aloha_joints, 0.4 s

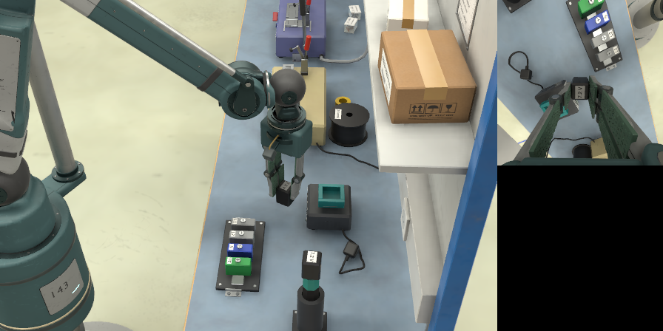R joints -40 18 133 0 91 -54, 555 440 157, -1 -1 -100, -100 -7 1, 39. Torso joints 108. Camera 1208 -569 1296, -45 60 -66, 82 58 -4
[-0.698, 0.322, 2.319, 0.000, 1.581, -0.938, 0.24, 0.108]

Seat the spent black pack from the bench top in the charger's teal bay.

[-0.723, 0.397, 2.241, -0.003, 1.572, -1.176, 0.18, 0.108]
